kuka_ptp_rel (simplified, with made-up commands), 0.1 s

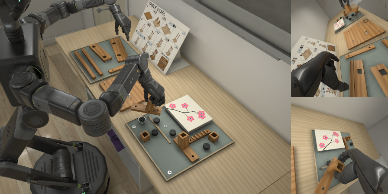R joints 97 50 -91 102 69 -89 82, 504 -254 1028, -18 11 -98, 84 -49 -21, 30, tips 15 25 124, 23 70 125, 6 70 125, -10 43 56, -22 42 51. L joints 67 62 -55 83 103 -75 -45, 505 342 1013, 0 0 -100, -50 87 0, 56, tips 15 2 124, 15 -95 125, 6 -44 74, -10 -40 66, -22 -39 60. Torso joints 327. Base. Camera 237 -1059 1887, 20 68 -70, 96 -28 0

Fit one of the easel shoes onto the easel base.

R: PTP_REL {A1 -0.25, A2 -2.35, A3 0.05, A4 0.40, A5 -0.02, A6 1.04, A7 -1.23}
R: GRIP(15.4)
L: GRIP(56.0)
